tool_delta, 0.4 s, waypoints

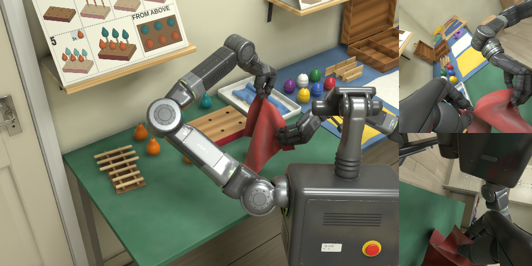R 274 953 1157, -82 55 18, -23 -1 -97, 0, tips 16 41 125, 21 52 126, 4 48 126, -12 47 121, -28 48 110. L 205 818 1226, -1 100 3, -82 1 -57, 0, tips 15 -40 123, 22 -53 126, 4 -51 124, -13 -47 122, -27 -49 109. Base. Camera 1083, 0 62 78, 100 0 0

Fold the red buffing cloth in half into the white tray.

R486516479513516511501t502523491i499487495m501493496r500500500l500501500 L490502496500496500500t502483493i498513495m500504498r500499500l500500500 B500500500
